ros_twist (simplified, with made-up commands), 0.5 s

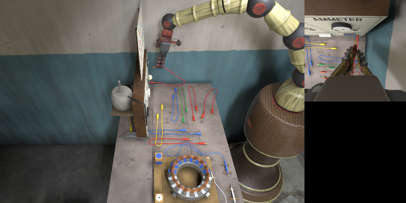R 756 -245 221, 19 1 -98, 5 -100 0, 9. Base. Camera 764 782 984, 3 -68 -73, -100 -1 -3

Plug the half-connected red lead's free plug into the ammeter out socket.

twist: {linear: {x: 0.025, y: 0.001, z: 0.000}, angular: {x: 0.00, y: 0.00, z: 0.00}}
gripper: {position: 0.000}
cmd_vel: {linear: {x: 0.000, y: 0.000}, angular: {z: 0.000}}
